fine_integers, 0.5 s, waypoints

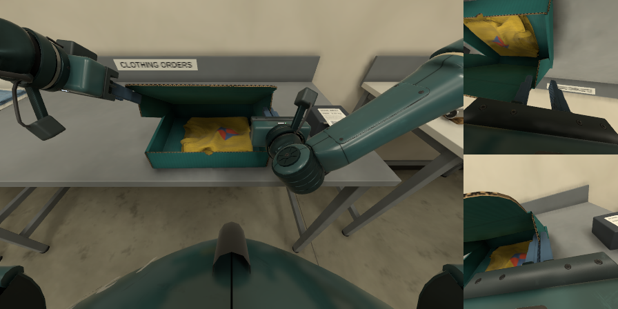R 475 -92 149, 99 4 -11, 4 -100 -3, 2. L 439 224 209, 72 -19 -66, 28 96 3, 35. Base. Head 0 45. Camera 111 0 362, 71 0 -71, 0 -100 0
47528,-9209,14905,-23085,-155,-20597,225,43936,22436,20851,3396,22709,-1149,3466,0,0,0,-6,7871

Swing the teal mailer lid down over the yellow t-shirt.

47532,-9210,14920,-23026,-107,-20607,28,41676,22940,21935,3406,22721,-1139,3066,3,-4,-3,-13,7868
